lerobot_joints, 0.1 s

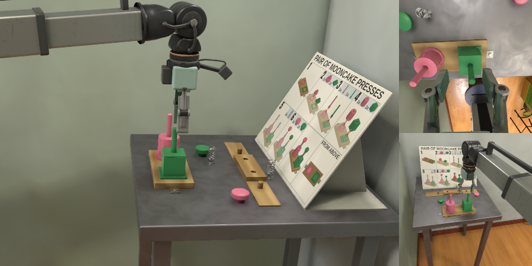R joints -12 95 168 168 0 -95 13, 826 167 137, 0 0 -100, -1 -100 0, 54. Torso joints 624. Camera 664 -943 512, 17 93 -33, 98 -16 7
{"j1.pos": -12.1, "j2.pos": 95.1, "j3.pos": 168.2, "j4.pos": 168.2, "j5.pos": 0.0, "j6.pos": -94.9, "j7.pos": 12.7, "grip.pos": 57, "t1.pos": 623.6}

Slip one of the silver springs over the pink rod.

{"j1.pos": -13.4, "j2.pos": 95.9, "j3.pos": 185.1, "j4.pos": 185.1, "j5.pos": 0.0, "j6.pos": -95.7, "j7.pos": 14.0, "grip.pos": 46, "t1.pos": 623.5}
